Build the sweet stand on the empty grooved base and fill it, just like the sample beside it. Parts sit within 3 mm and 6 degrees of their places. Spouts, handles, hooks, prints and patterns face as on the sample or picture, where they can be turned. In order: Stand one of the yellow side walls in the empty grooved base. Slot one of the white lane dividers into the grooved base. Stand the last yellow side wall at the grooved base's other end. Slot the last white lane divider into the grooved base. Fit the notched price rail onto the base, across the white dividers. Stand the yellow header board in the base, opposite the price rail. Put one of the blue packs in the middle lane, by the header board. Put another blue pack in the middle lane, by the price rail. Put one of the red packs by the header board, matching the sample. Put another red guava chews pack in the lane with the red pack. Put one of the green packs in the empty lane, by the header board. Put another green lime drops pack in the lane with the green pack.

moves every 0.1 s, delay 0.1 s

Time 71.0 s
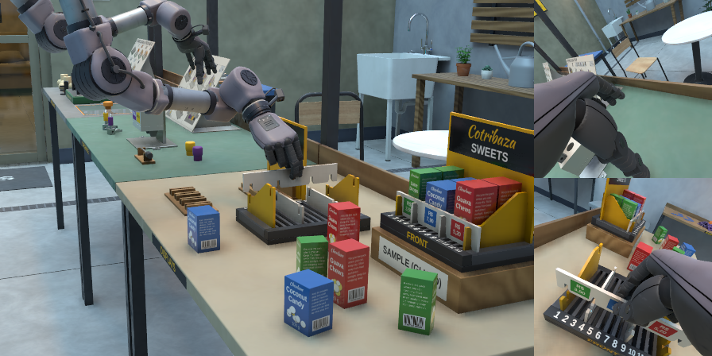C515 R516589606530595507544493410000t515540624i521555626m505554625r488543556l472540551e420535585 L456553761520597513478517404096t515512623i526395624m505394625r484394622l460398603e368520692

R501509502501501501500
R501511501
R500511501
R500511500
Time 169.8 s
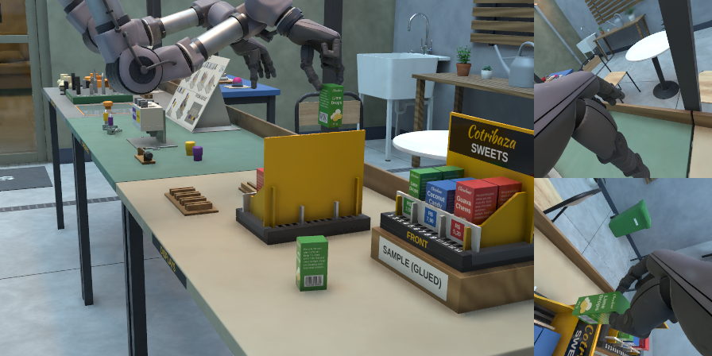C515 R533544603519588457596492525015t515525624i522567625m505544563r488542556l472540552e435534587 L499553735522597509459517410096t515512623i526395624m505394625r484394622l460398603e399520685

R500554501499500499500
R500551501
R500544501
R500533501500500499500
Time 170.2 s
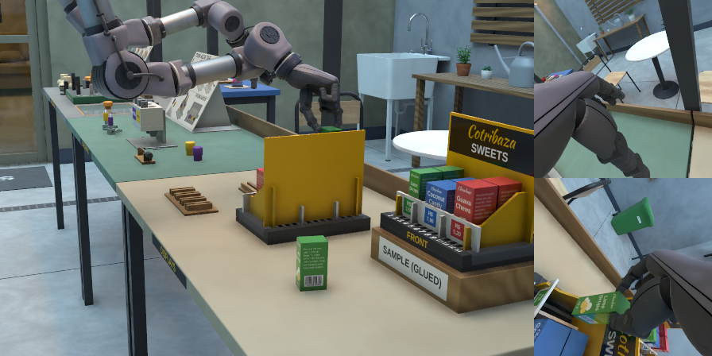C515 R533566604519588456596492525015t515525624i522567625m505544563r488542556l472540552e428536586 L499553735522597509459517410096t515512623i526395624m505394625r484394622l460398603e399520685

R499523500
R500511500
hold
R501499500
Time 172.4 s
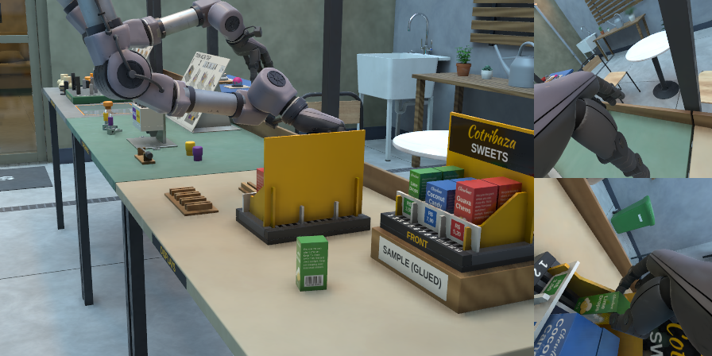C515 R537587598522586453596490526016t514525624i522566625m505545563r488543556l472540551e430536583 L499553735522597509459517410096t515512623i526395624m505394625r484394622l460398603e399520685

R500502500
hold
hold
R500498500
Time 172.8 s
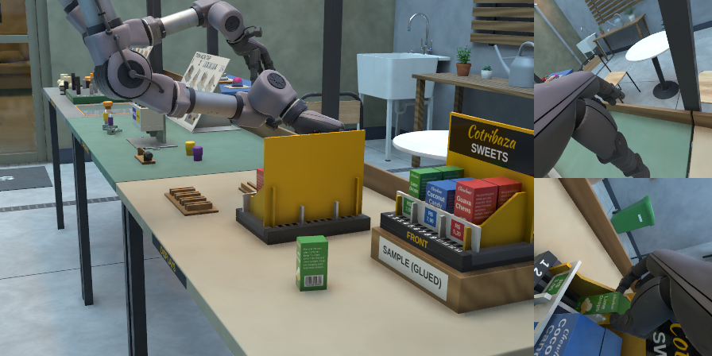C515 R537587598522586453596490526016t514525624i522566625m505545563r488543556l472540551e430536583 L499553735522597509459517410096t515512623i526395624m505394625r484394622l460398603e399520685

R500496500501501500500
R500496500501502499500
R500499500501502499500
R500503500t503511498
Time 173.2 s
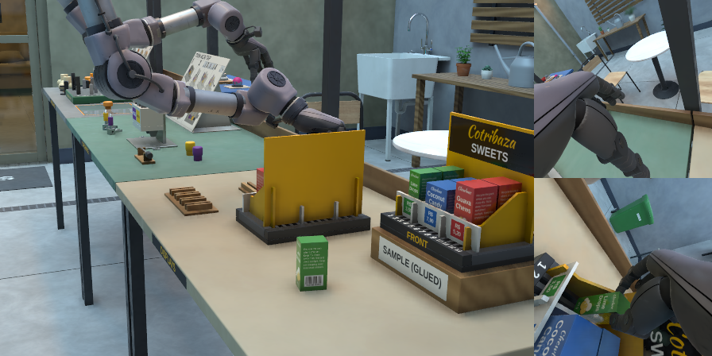C515 R537586598522586454596489524016t514525624i522566625m505545563r488543556l472540551e430536583 L499553735522597509459517410096t515512623i526395624m505394625r484394622l460398603e399520685

R500504500
R500503500
hold
hold
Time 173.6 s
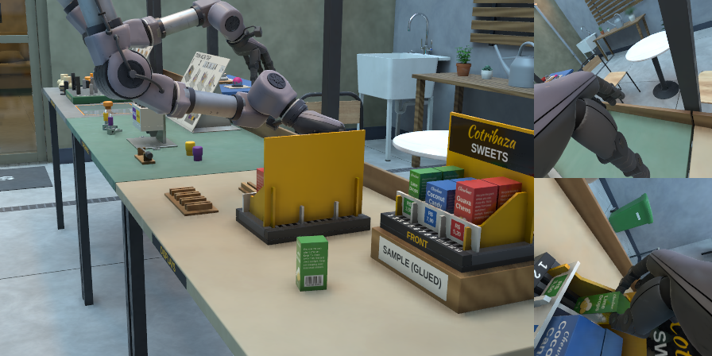C515 R537587598522586454596488524016t515525624i522566625m505545563r488543556l472540551e430536583 L499553735522597509459517410096t515512623i526395624m505394625r484394622l460398603e399520685

Rt502508499i499492498
Rt501503500i500497500
Rt500499500i500501500
hold
Rt500499500
Rt500499500i500501500
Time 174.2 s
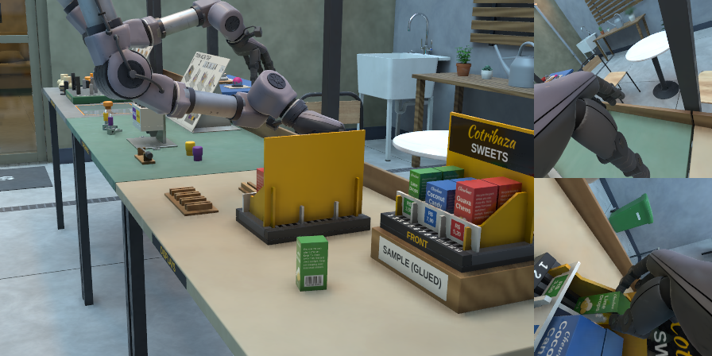C515 R537587598522586454596488524018t514524624i522568626m505545563r488543556l472540551e430536583 L499553735522597509459517410096t515512623i526395624m505394625r484394622l460398603e399520685

Rt500498500i500502500
Ri500502500
Ri500502500
hold
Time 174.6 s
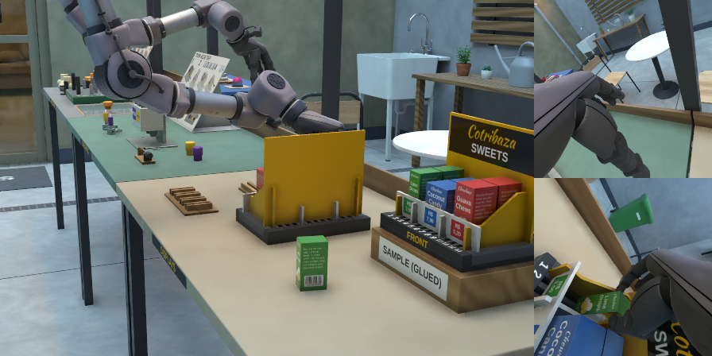C515 R537587598522586454596488524021t514522624i523570625m505545563r488543556l472540551e430536583 L499553735522597509459517410096t515512623i526395624m505394625r484394622l460398603e399520685

R500499500
R498493504
R497486507m500499502r500499502l500499502
R495479510500501500500t501500500m500498506r500499505l501498505
R495473509500502500500m500498507r500499505l501497505
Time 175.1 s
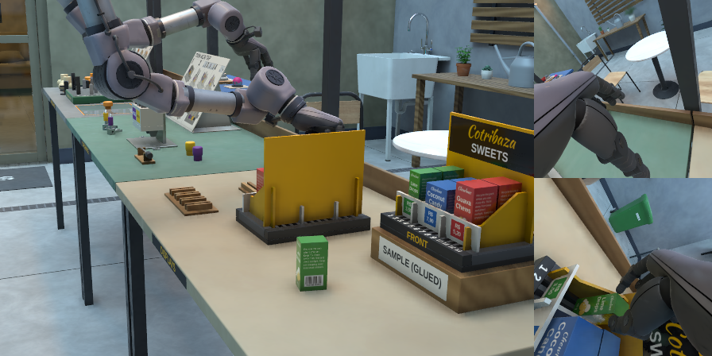C515 R537585600522586454596488524021t514522624i523571626m505545563r488543556l472540551e429536584 L499553735522597509459517410096t515512623i526395624m505394625r484394622l460398603e399520685

R495467502501504501500t501499500m500499507r500499505l500498506
R496462494502507501500m500500506r500499505
R497456484502510501500r500499504l500500503
R498455478503513501500t500498500i500502500r500499503
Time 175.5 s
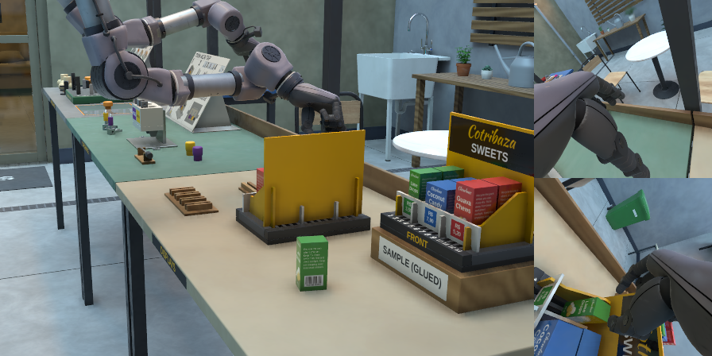C515 R534571601519587454598489518021t515521624i523571626m505543572r489541563l473537558e428536585 L499553735522597509459517410096t515512623i526395624m505394625r484394622l460398603e399520685

R498461472503516500500t500495500i501506500l500500501
R497473469504518500500t500494500i501507500m500500501
R496487468504518500500r500500501
R497495466504519500500
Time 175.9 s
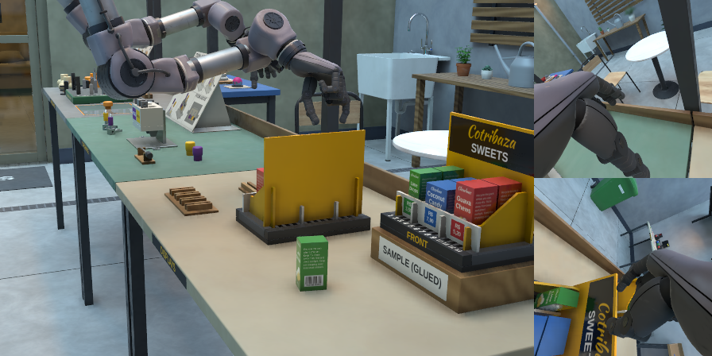C515 R532556590509589456599489497027t515517624i523576626m505543574r489540565l473537559e433535579 L499553735522597509459517410096t515512623i526395624m505394625r484394622l460398603e399520685

R496499466504519500500
R496499467504519500500
R496500467504518499500
R497500467504518499500
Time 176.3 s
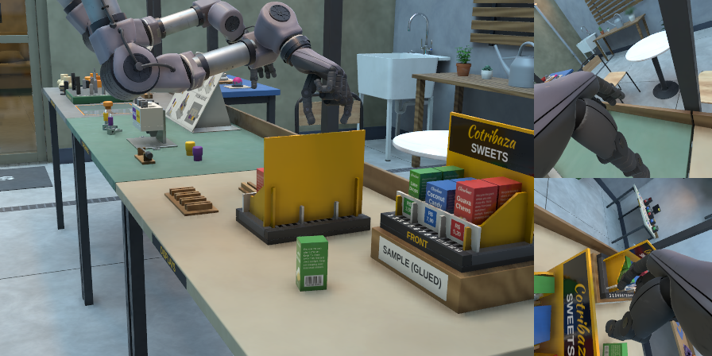C515 R530555576498592461595489469031t515515624i523578626m505543574r489540566l473537559e436533569 L499553735522597509459517410096t515512623i526395624m505394625r484394622l460398603e399520685

R496500466504519499500
R496499467504518499500
R495499467504518499500
R495499467504518499500
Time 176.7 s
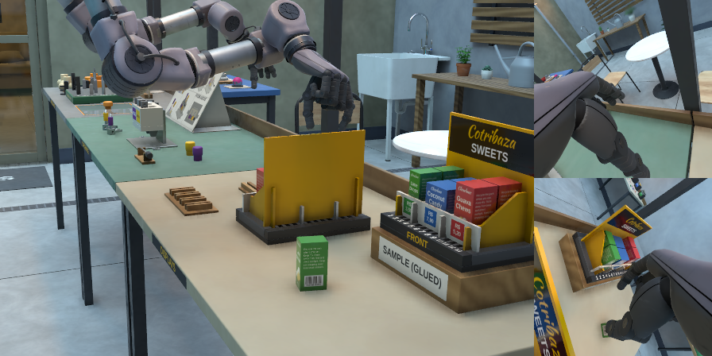C515 R528555563490595469583491445031t515515624i523578626m505543574r489540566l473537559e439529558 L499553735522597509459517410096t515512623i526395624m505394625r484394622l460398603e399520685

R496500467504518498500
R496500467504518497500
R495499466503518497500
R495499466503519498500
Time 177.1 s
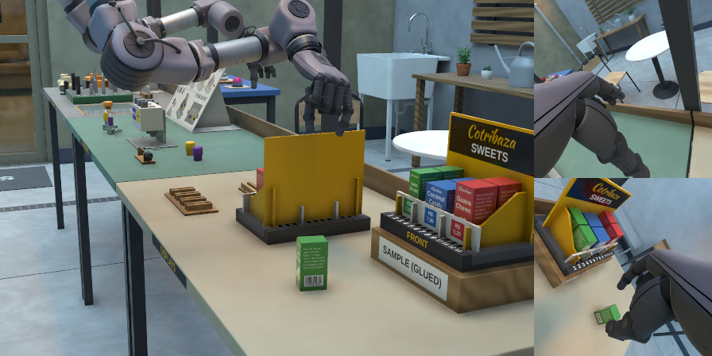C515 R526555549486597478565492425031t515515624i523578626m505543574r489540566l473537559e442523546 L499553735522597509459517410096t515512623i526395624m505394625r484394622l460398603e399520685

R495499467503519498500
R495500467503518497500
R495500467503518496500
R495502467504518497500
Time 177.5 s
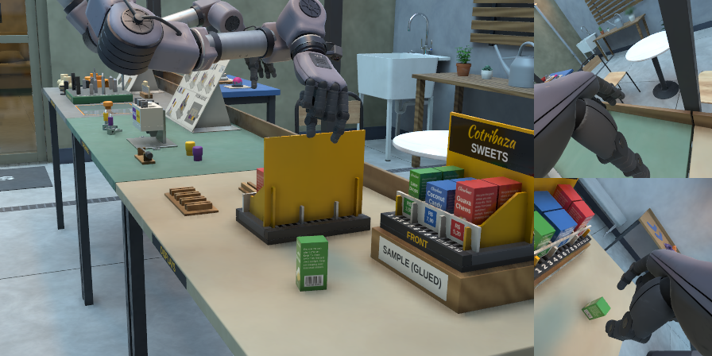C515 R524555536485598487542494410031t515515624i523578626m505543574r489540566l473537559e443515534 L499553735522597509459517410096t515512623i526395624m505394625r484394622l460398603e399520685

R495513468503518497500
R495527469503517497500
R494540473502515497500
R495546476501513497500
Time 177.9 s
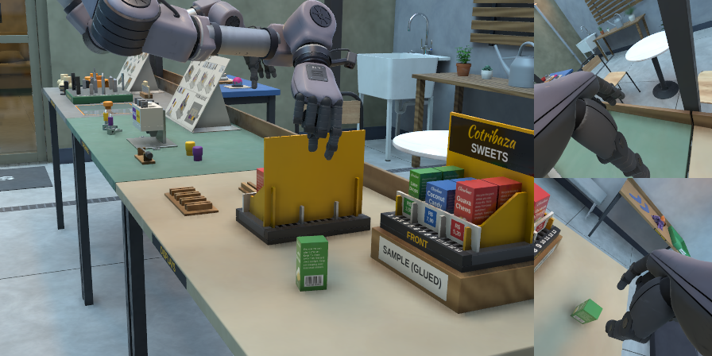C515 R521560522488599495517497402031t515515624i523578626m505543574r489540566l473537559e444508526 L499553735522597509459517410096t515512623i526395624m505394625r484394622l460398603e399520685

R496545481501511497500
R496541486501508497500
R498531492500504498500
R498522497499502499500
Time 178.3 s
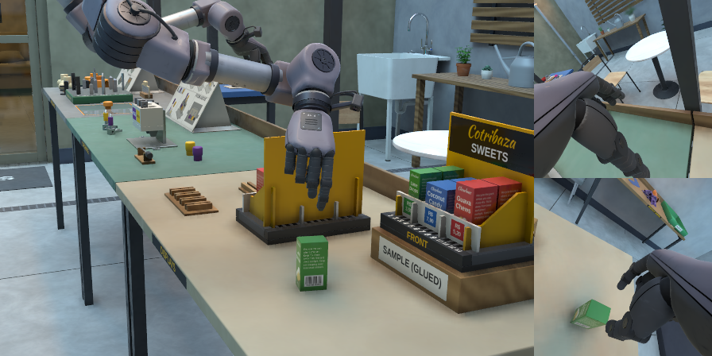C515 R520579514491600499500499400031t515515624i523578626m505543574r489540566l473537559e443514532 L499553735522597509460517410096t515512623i526395624m505394625r484394622l460398603e399520685

R500511500
hold
hold
R500499500
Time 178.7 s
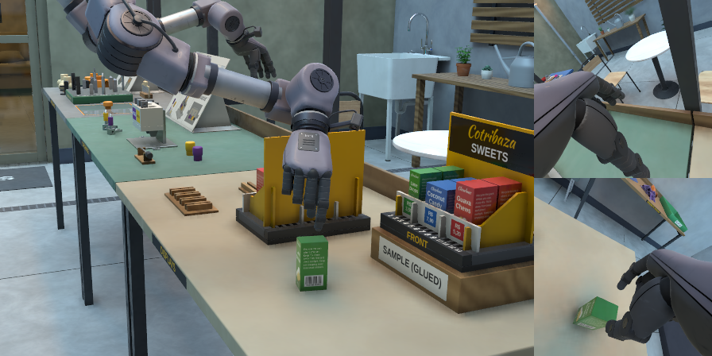C515 R519585513492600499498499400031t515515624i523578626m505543574r489540566l473537559e443517536 L499553735522597509459517410096t515512623i526395624m505394625r484394622l460398603e399520685

R500501500t500502500i500498500
R499506500t500501500i500499500
R499512500500499500500t500506500i499495500m500500499r500500499l500500499
R498518500t500501500i500499500m500501500r500499500l500500501
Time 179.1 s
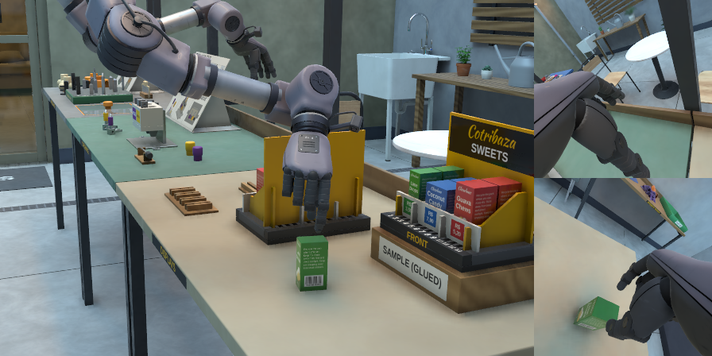C515 R519586513492600498499498400029t515516624i523577626m505543574r489540566l473537559e443517536 L499553735522597509459517410096t515512623i526395624m505394625r484394622l460398603e399520685

R498521500500499500500t500501500i500499500l500500501
R499518500t500505499i500495499m500500499r500500499l500500499
R499514500500499500500t500501500i500499500m500499500r500501500l500500499
R499508500t500503500i500497500
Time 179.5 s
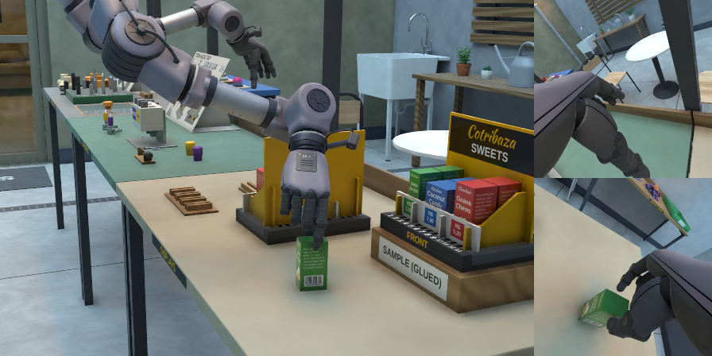C515 R519594513491600498500498400023t515520624i523573625m505544574r489540566l473537559e444520541 L499553735522597509460517410096t515512623i526395624m505394625r484394622l460398603e399520685

Rt500498501i500502501m500500501r500500501l500500501
Ri500501500
Rt500501500i500499500
Rt500505500i500495500
Rt500506500
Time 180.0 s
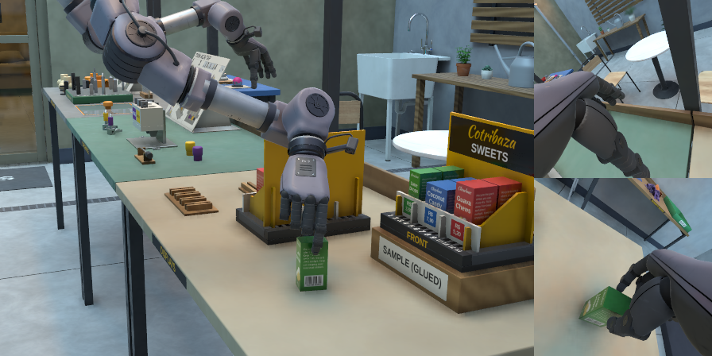C515 R518595513492600498501499400023t515520625i523573626m505543575r489540566l473537560e444520543 L499553735522597509459517410096t515512623i526395624m505394625r484394622l460398603e399520685

Rt500505500i500495500
Rt500505500i500494500
Rt500501500i500498500
Rt501505499i500495499m500500499r500500499l500500499
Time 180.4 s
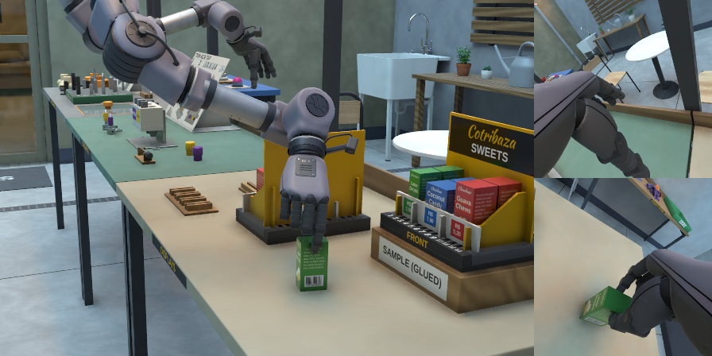C515 R518595513492600498501498400016t515525625i522568626m505543575r489540566l473537560e444520542 L499553735522597509459517410096t515512623i526395624m505394625r484394622l460398603e399520685

Rt501510497i499491497m500500497r500500497l500500497
R500499500t501512497i499489497
R500492500m500500497r500500497
R501484500t502512498i499488497m500500497r500500497l500500498
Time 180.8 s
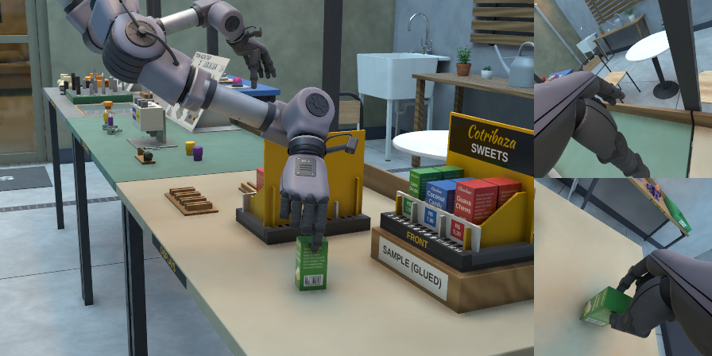C515 R518595513491600498500498400015t514526624i522567626m505543572r489540564l473537557e444520542 L499553735522597509459517410096t515512623i526395624m505394625r484394622l460398603e399520685

R501477503500498500500m500500497l500500498
R501471508500495500500m500500497r500500497l500500498
R502464515501492500500t502512497m500500497r500500497l500500498
R504458520501489500500
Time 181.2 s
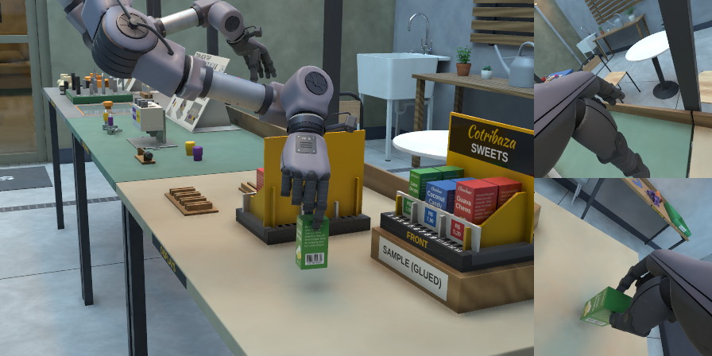C515 R519584515492600498505498400014t514526625i522567626m505544568r489540560l473537555e441518536 L499553735522597509459517410096t515512623i526395624m505394625r484394622l460398603e399520685

R504454523500487500500m500500497r500501497l500501498
R503452525500487501500
R503450526500486501500m500500497l500501498
R504452525501486501500t503512497m500501498r500501499
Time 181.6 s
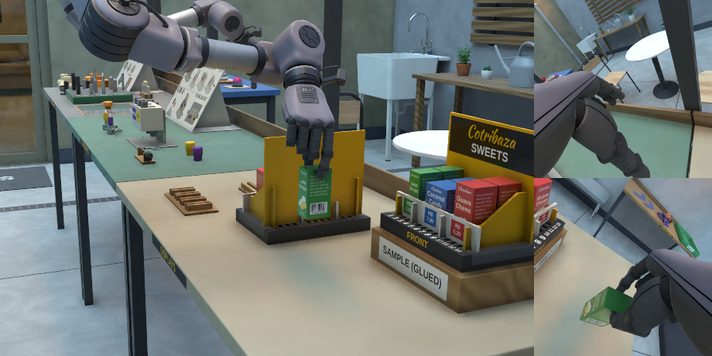C515 R520565525493600496523498403014t514526624i522567626m505544565r488541557l473538553e439510525 L499553735522597509459517410096t515512623i526395624m505394625r484394622l460398603e399520685

R504452527501485500500
R505453529500484500500m500501499r500501499l500501499
R505460531500483501500
R505466534501482501500
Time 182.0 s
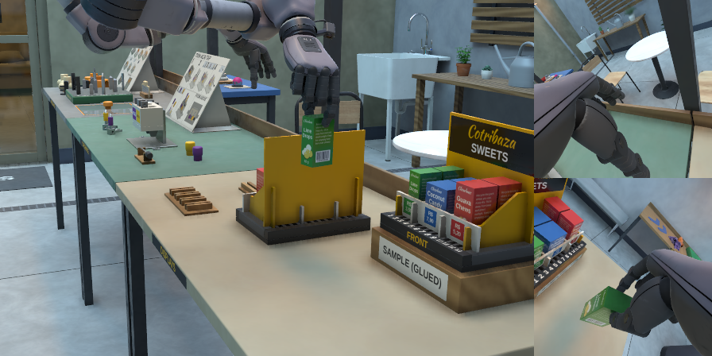C515 R522545536494600494544498410015t515526624i522567626m505545563r488542556l472539551e443497517 L499553735522597509459517410096t515512623i526395624m505394625r484394622l460398603e399520685

R505474535501481500500
R505482535500481500500
R504490535500481500500
R504495535500482500500
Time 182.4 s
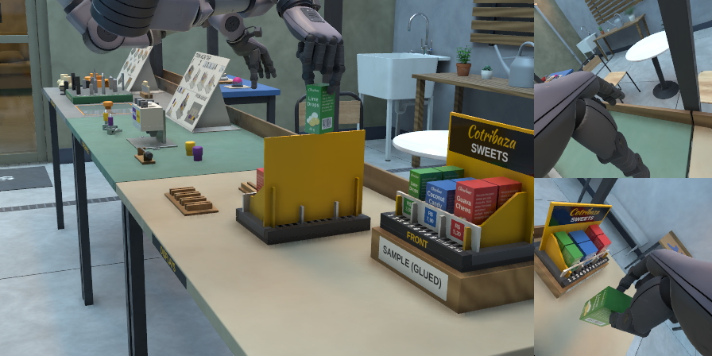C515 R524535551495600493567498426015t515526624i522567626m505545563r488542556l472540551e445500520 L499553735522597509459517410096t515512623i526395624m505394625r484394622l460398603e399520685

R505498534500482500500
R505499535500481500500
R504499534500481500500
R504499534500481500500
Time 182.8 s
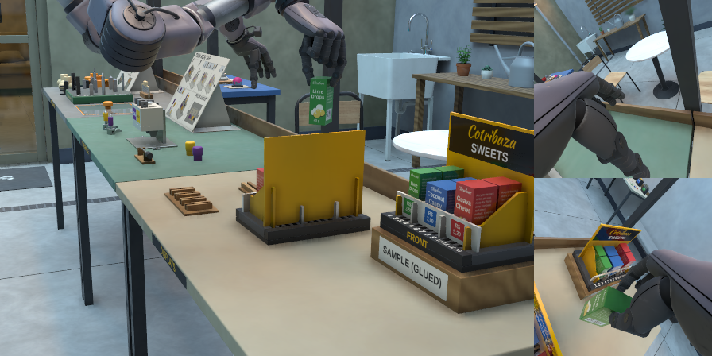C515 R526534565497600492585498447015t515526624i522567626m505545563r488542556l472540551e445515535 L499553735522597509460517410096t515512623i526395624m505394625r484394622l460398603e399520685

R504499534500481500500
R504498534501481500500
R504498534501481500500
R505498535500481500500
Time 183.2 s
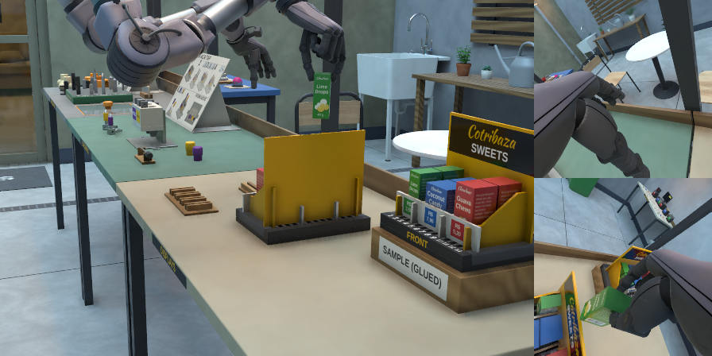C515 R528534580499600492596499472015t515526624i522567626m505545563r488542556l472540551e444523548 L499553735522597509460517410096t515512623i526395624m505394625r484394622l460398603e399520685

R505500535500481500500
R504503534500482500500
R504513533500482500500
R504524533501482500500
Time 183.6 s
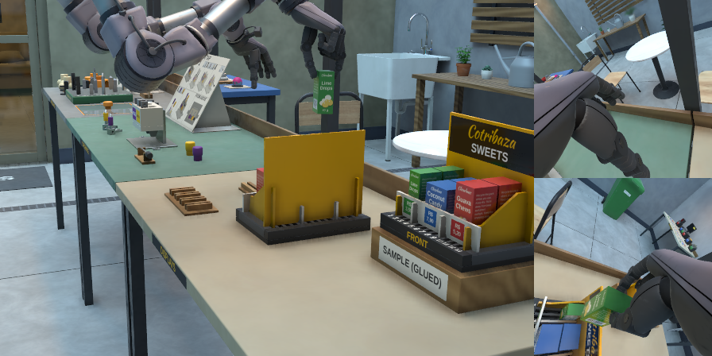C515 R530534594501600491600499498015t515526624i522567626m505545563r488542556l472540551e445528561 L499553735522597509460517410096t515512623i526395624m505394625r484394622l460398603e399520685

R503538526501485500500
R502547519500489500500
R500554512500493500500
R500554509501495499500
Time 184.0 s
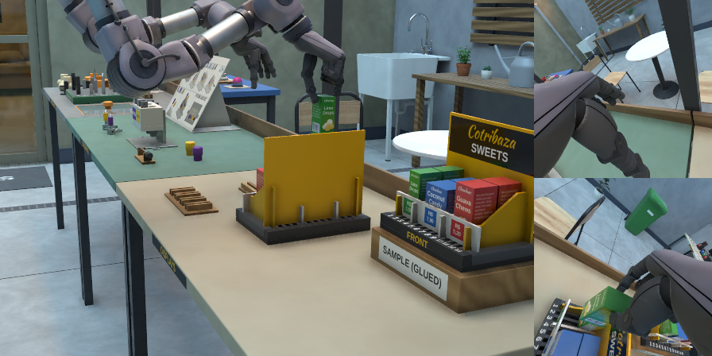C515 R531551604502600491598499518015t515526624i522567626m505545563r488542556l472540551e439532570 L499553735522597509459517410096t515512623i526395624m505394625r484394622l460398603e399520685

R500550506501496499500
R500544504
R501532502500499500500
R500522501
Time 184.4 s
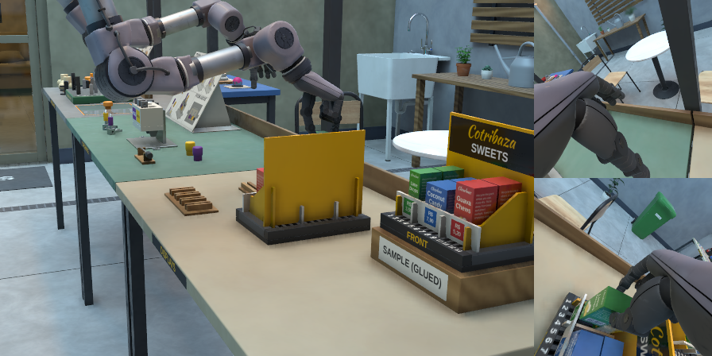C515 R532570607503600492597499523015t515526624i522567626m505545563r488542556l472540551e433534573 L499553735522597509459517410096t515512623i526395624m505394625r484394622l460398603e399520685

R500511500
hold
hold
hold
R505501496500501498500
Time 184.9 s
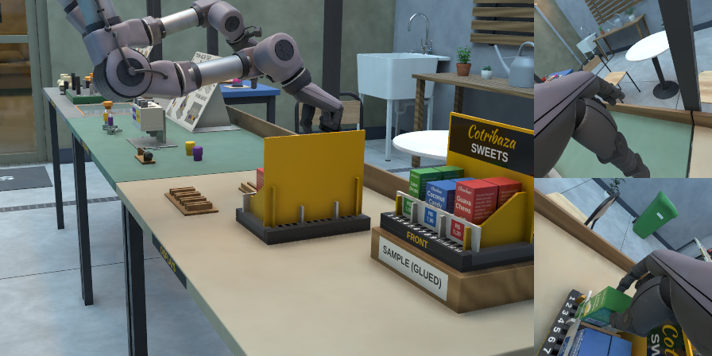C515 R532574607503600492597499523015t515526624i522567626m505545563r488542556l472540551e432535574 L499553735522597509459517410096t515512623i526395624m505394625r484394622l460398603e399520685

R509502492501502497500
R507505493
R502508498
R500513501
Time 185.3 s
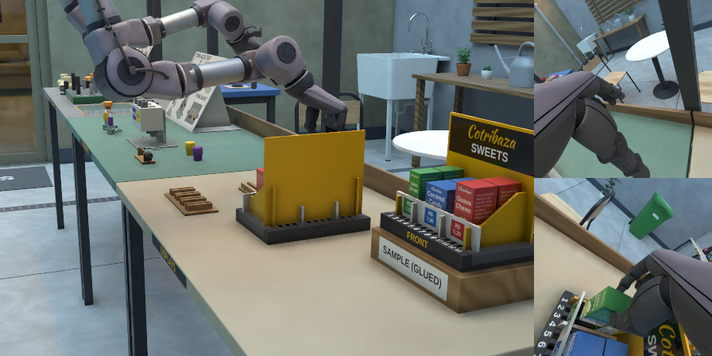C515 R534575605506600493598496522015t515526624i522567626m505545563r488542556l472540551e433534572 L499553735522597509459517410096t515512623i526395624m505394625r484394622l460398603e399520685

R500517501
R500519500
R499520500
R499517500
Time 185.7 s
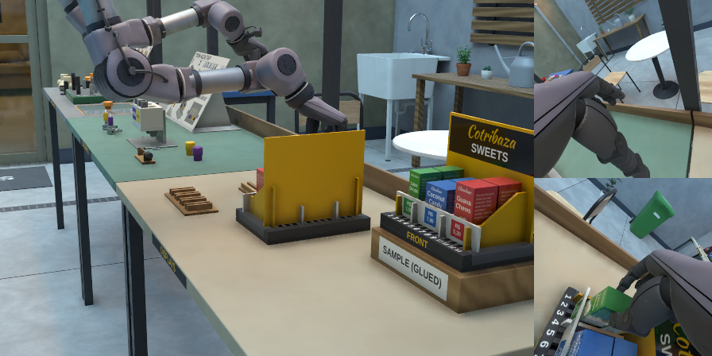C515 R534582605506600493598496522015t515526624i522567626m505545563r488542556l472540551e432535573 L499553735522597509459517410096t515512623i526395624m505394625r484394622l460398603e399520685

R500513500
hold
hold
R500500500
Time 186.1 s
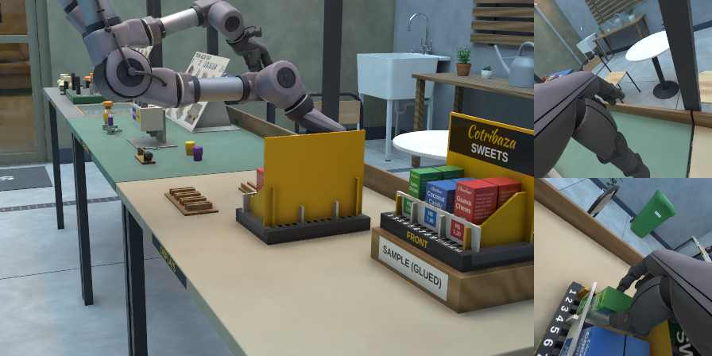C515 R534588605506600493598496522015t515526624i522567626m505545563r488542556l472540551e432535574 L499553735522597509459517410096t515512623i526395624m505394625r484394622l460398603e399520685

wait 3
Rt501506499i499494498
Rt501500500i500499500
Rt500499500i500501500
hold
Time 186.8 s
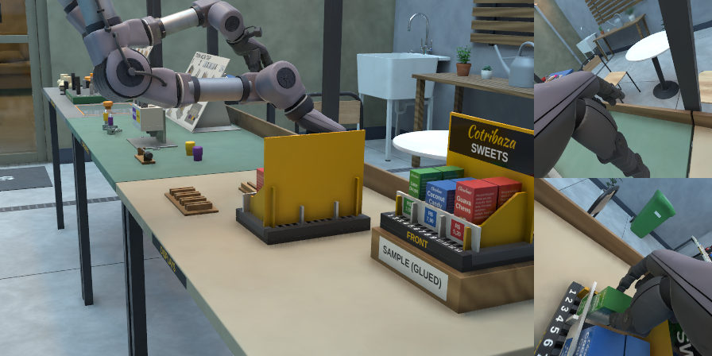C515 R534588605506600493598496522016t515526624i522568626m505545563r488542556l472540551e432535574 L499553735522597509459517410096t515512623i526395624m505394625r484394622l460398603e399520685

Rt500499500i500501500
Ri500501500
Rt500496500i500504500
hold
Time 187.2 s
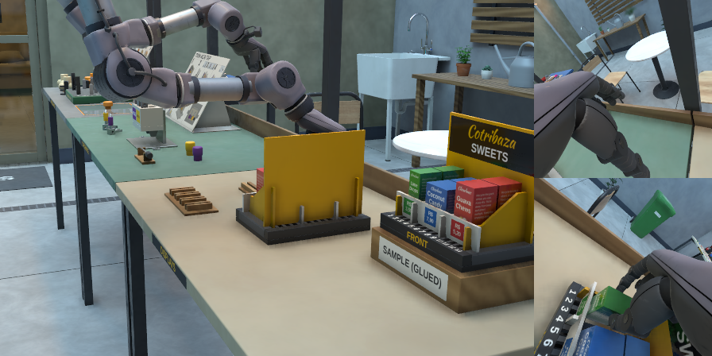C515 R534588605506600493598496522019t515524625i523570626m505545563r488542556l472540551e432535574 L499553735522597509459517410096t515512623i526395624m505394625r484394622l460398603e399520685

Ri500502500m500499503r500499502l500499502
Rt500499500m500500506r500499505l500499504
R500496500m500500506r500497506l500499505
R500489501m500500506r500498506l500499505
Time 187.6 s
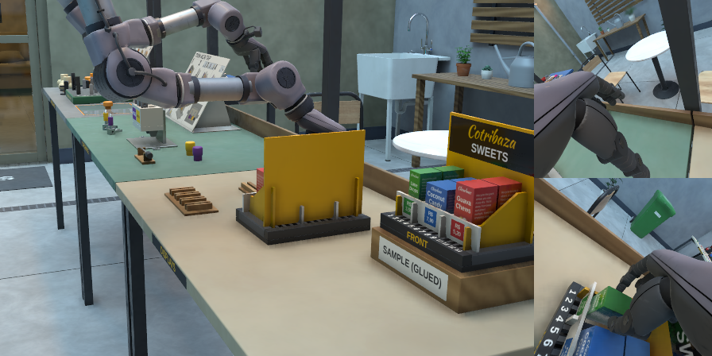C515 R534587605506600493598496522023t515521625i523573626m505544567r488541559l473539554e432535574 L499553735522597509459517410096t515512623i526395624m505394625r484394622l460398603e399520685

R499481502m500499505r500499505l500499504
R499475502m500499504l500499503
R498469502m500500503r500501502l500500502
R499465501
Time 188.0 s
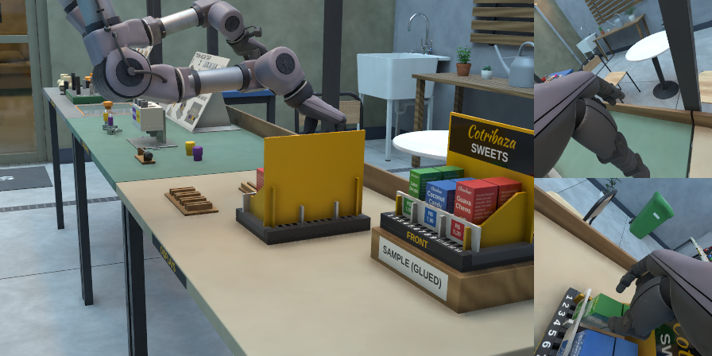C515 R534579606506600493598496522023t515521625i523572626m505543573r489540565l473537559e432535573 L499553735522597509459517410096t515512623i526395624m505394625r484394622l460398603e399520685

R499462501m500500501r500500501
R500460502
R499465502
R500475501
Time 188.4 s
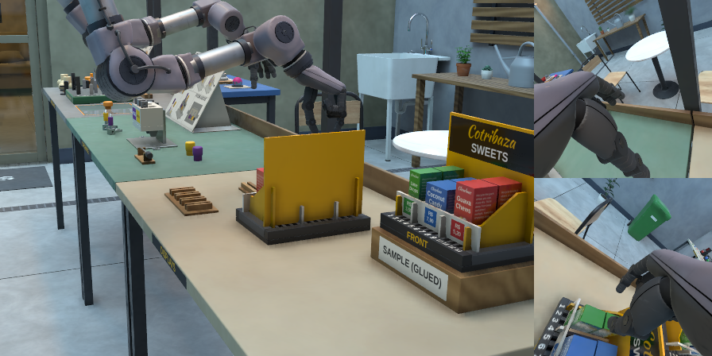C515 R533563607506600493598496522023t515521625i523572626m505544574r489540566l473538559e434534572 L499553735522597509459517410096t515512623i526395624m505394625r484394622l460398603e399520685

R500486500
R500493500
hold
hold
